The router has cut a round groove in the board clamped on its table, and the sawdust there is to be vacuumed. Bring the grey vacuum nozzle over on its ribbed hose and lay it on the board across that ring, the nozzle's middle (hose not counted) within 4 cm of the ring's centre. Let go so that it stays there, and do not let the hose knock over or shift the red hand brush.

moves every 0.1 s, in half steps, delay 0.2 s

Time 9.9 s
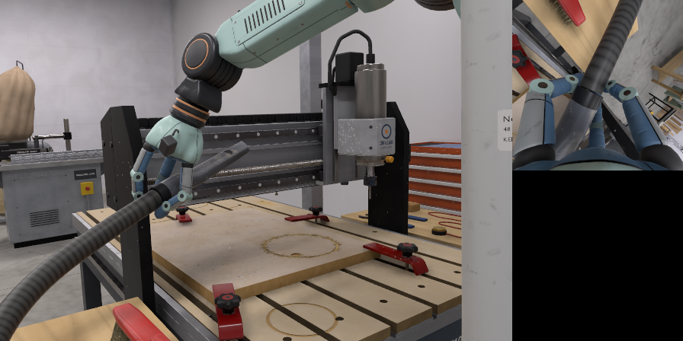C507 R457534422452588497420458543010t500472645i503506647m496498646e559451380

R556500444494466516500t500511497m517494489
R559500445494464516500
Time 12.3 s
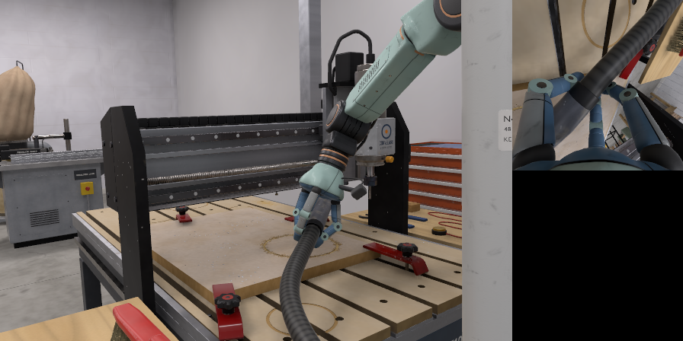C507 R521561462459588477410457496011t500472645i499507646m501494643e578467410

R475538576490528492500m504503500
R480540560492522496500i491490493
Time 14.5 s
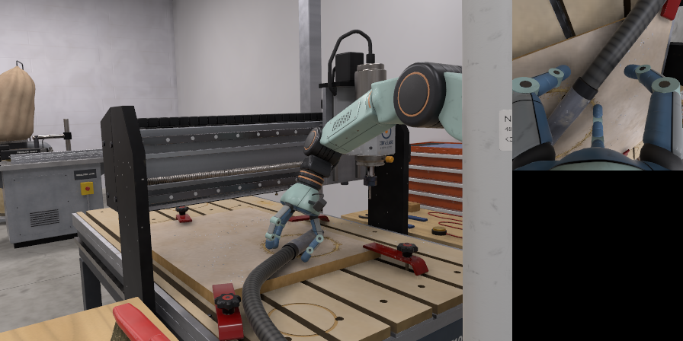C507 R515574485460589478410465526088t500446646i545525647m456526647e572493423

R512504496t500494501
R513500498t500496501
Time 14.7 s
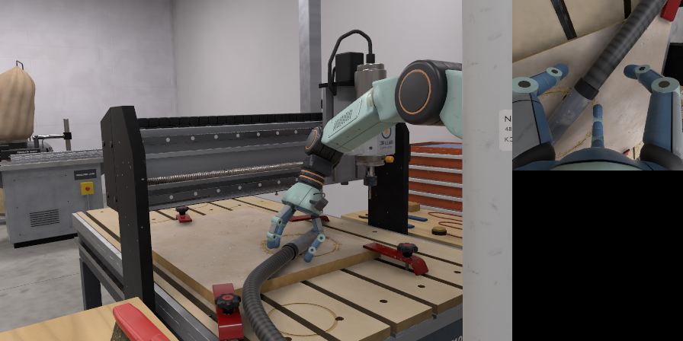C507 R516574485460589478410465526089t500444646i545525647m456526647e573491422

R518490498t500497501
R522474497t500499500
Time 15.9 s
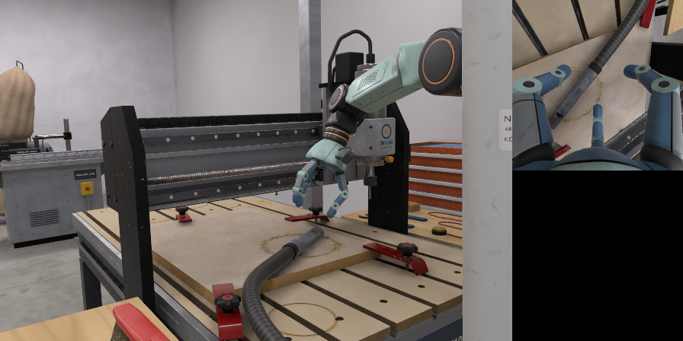C507 R530549489459589478410465526086t500448647i544525647m456526647e581481420

R500500500
hold
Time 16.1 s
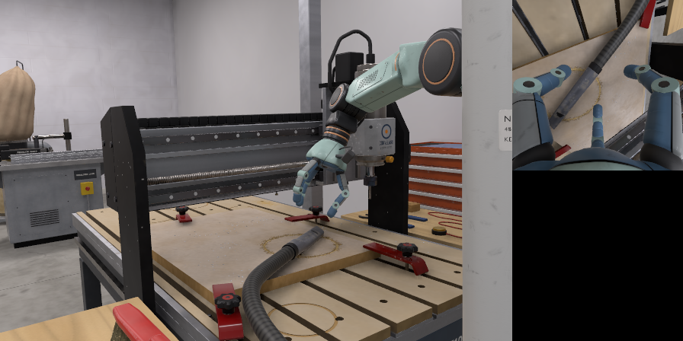C507 R530549489459589478410465526086t500448647i544525647m456526647e581481420

hold
hold
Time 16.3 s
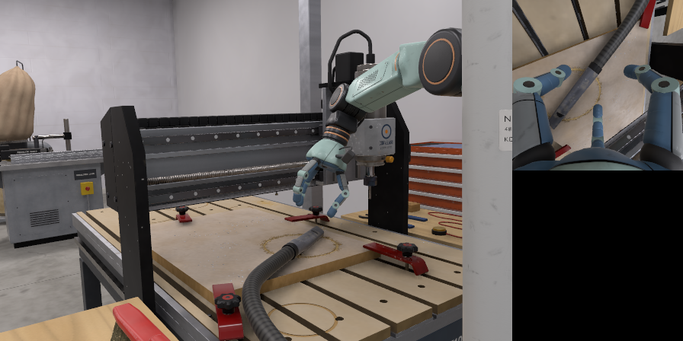C507 R530549489459589478410465526086t500448647i544525647m456526647e581481420

hold
hold
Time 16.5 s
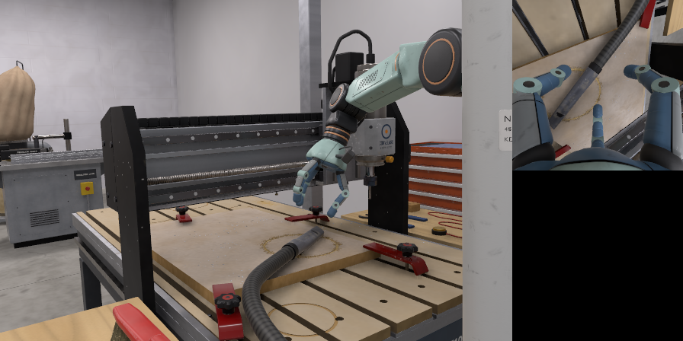C507 R530549489459589478410465526086t500448647i544525647m456526647e581481420

hold
hold
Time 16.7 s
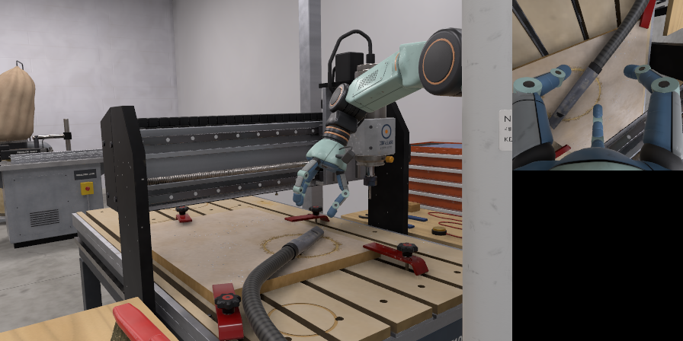C507 R530549489459589478410465526086t500448647i544525647m456526647e581481420

done
